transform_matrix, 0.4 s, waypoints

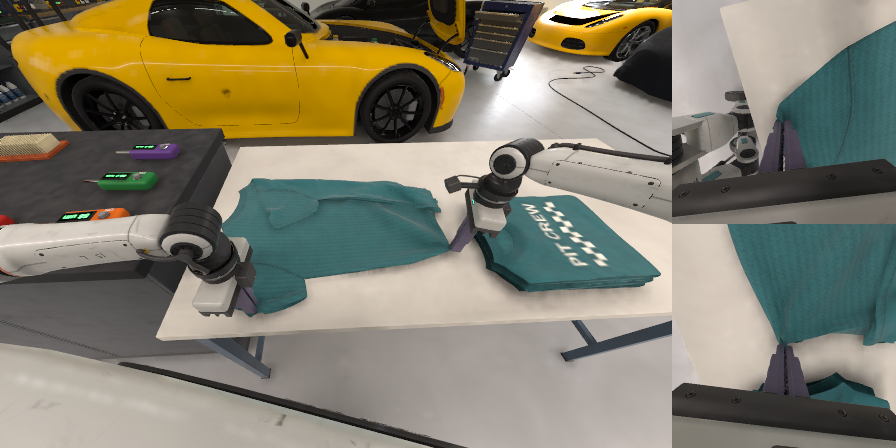R 547 -226 30, 0 0 -100, 100 -8 0, 2. L 296 238 18, 0 -1 -100, 98 18 0, 4. Base. Head 11 49. Camera 147 16 508, 65 13 -75, 20 -98 0
right matrix: 0.075 0.997 0.000 0.547 0.997 -0.075 -0.005 -0.226 -0.005 0.000 -1.000 0.030; gripper: 0.002
left matrix: -0.176 0.984 0.002 0.296 0.984 0.176 -0.006 0.238 -0.006 0.001 -1.000 0.018; gripper: 0.004
base: 0.000 0.000 0.000
head: 0.200 0.852

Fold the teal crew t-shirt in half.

right matrix: -0.136 0.991 -0.005 0.523 0.991 0.136 -0.006 -0.239 -0.005 -0.006 -1.000 0.036; gripper: 0.003
left matrix: -0.176 0.984 0.002 0.296 0.984 0.176 -0.005 0.238 -0.005 0.001 -1.000 0.020; gripper: 0.005
